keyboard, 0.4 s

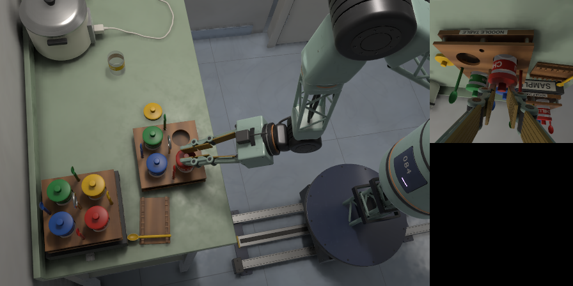R 59 1142 442, -86 52 -2, 2 0 -100, 25. Camera 1267, 11 92 39, 99 -12 0

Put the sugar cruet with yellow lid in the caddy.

> d6 r27 w51 e2
